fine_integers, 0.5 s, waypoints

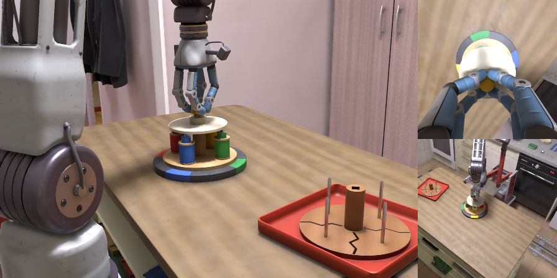R 666 248 137, 0 0 -100, -90 -43 0, 0, tips 19 -7 145, 18 7 145, -18 8 144, -18 -9 145. Base. Camera 251 -664 373, 42 86 -30, 89 -44 -4
66584,24758,13684,-26577,16684,23,0,1950,-744,14462,1842,730,14458,-1842,805,14448,-1842,-911,14504,0,0,0

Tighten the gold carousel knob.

66582,24764,13825,-19933,24140,36,0,1871,-205,14271,1842,-281,14087,-1842,-137,14111,-1842,272,14052,0,-5,0
